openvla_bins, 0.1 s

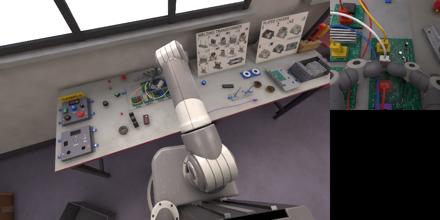R -99 -184 1041, -72 49 49, -28 -85 45, 7, tips 0 -17 159, 30 95 176, 0 13 161, -30 95 176. Base. Camera 852, 0 -50 -87

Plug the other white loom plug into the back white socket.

129 129 129 128 127 126 0 128 128 128 128 128 128 128 128 128 128 128 128 128 128 128
